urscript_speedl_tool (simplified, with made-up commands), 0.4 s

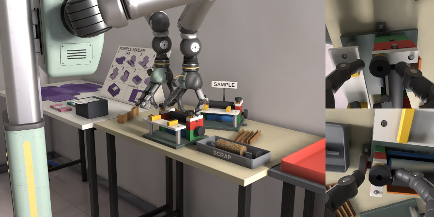R 96 361 1374, 0 100 0, -80 0 61, 40, tips 0 -29 144, 23 102 129, 0 28 146, -23 99 132. L -6 360 1488, 0 100 -1, 85 0 53, 40, tips 0 30 144, 23 -99 133, 0 -28 146, -23 -102 130. Base. Camera 485, 0 25 97, 100 1 0

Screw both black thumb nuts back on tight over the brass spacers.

right: speedl(in_tool([0.000, -0.001, 0.000, -0.01, -0.01, -2.16]), a=5)
right: rq_move(173)
right: set_thumb([0.000, 0.000, 0.000])
right: set_index([0.000, 0.000, 0.000])
right: set_middle([0.000, 0.000, 0.000])
right: set_ring([0.000, 0.000, 0.000])
left: speedl(in_tool([0.001, 0.000, 0.001, 0.00, 0.00, -1.26]), a=5)
left: rq_move(174)
left: set_thumb([0.000, 0.000, 0.000])
left: set_index([0.000, 0.000, 0.000])
left: set_middle([0.000, 0.000, 0.000])
left: set_ring([0.000, -0.001, -0.003])
set_base([0.000, 0.000, 0.000])
